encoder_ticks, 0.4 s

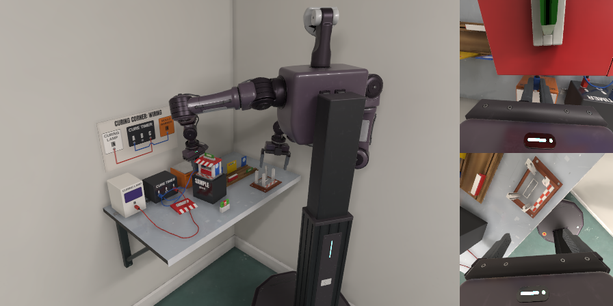R joints -8 1 -51 114 -7 -101 69, 269 84 151, 2 13 -99, -21 -97 -14, 110. L joints 49 77 -74 90 -61 -3 -49, 419 445 114, 7 -10 -99, -53 84 -12, 12. Torso joints 864. Base. Camera -1025 611 828, 89 -21 -40, -24 -97 -1
1959,2064,1466,3348,1971,896,2835,110,2610,2928,1210,3068,1350,2012,1496,12,864,0,0,2048

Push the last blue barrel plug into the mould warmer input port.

1960,2065,1466,3348,1971,895,2836,110,2606,2926,1208,3066,1355,2011,1494,0,864,0,0,2048
